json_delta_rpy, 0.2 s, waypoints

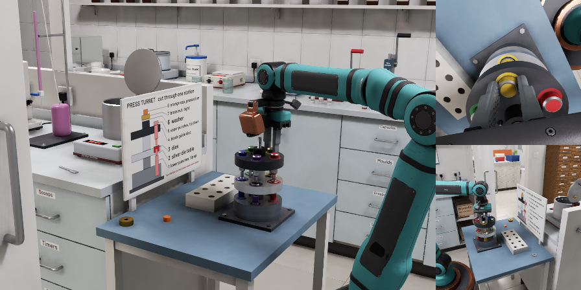R 428 -69 1014, 0 0 -100, -99 11 0, 25. Camera -548 1196 1442, 67 -70 -26, -72 -69 1

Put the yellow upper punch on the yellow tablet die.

{"arm": {"position": {"x": -0.3, "y": 0.0, "z": 0.0}, "grip": 0.31}}
